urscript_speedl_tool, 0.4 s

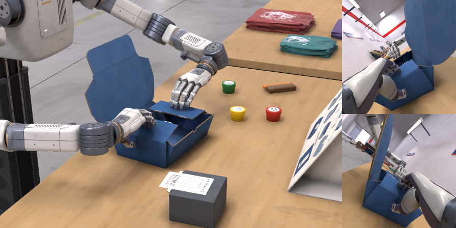R -95 688 1410, 34 75 57, 38 -66 65, 50, tips 15 14 124, 21 79 125, 4 79 125, -12 80 121, -28 82 109. L 25 691 1606, -32 87 -38, 44 49 75, 55, tips 15 -15 124, 21 -82 125, 4 -86 124, -13 -83 122, -27 -82 109. Base. Camera 1571, 0 41 91, 100 0 0

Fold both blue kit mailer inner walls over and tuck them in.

speedl(in_tool([0.002, 0.009, -0.027, -0.14, 0.00, 0.00]), a=5) # right
rq_move(122) # right
set_thumb([0.000, 0.000, 0.000]) # right
set_index([0.000, 0.000, 0.000]) # right
set_middle([0.000, 0.003, 0.001]) # right
set_ring([0.000, 0.000, 0.000]) # right
set_little([0.000, 0.000, 0.000]) # right
speedl(in_tool([-0.001, -0.021, 0.006, 0.00, 0.00, 0.00]), a=5) # left
rq_move(163) # left
set_thumb([0.000, 0.000, 0.000]) # left
set_index([0.003, 0.006, 0.000]) # left
set_middle([0.000, 0.008, -0.002]) # left
set_ring([0.002, 0.005, -0.002]) # left
set_little([0.000, 0.000, 0.000]) # left
set_base([0.000, 0.000, 0.000])
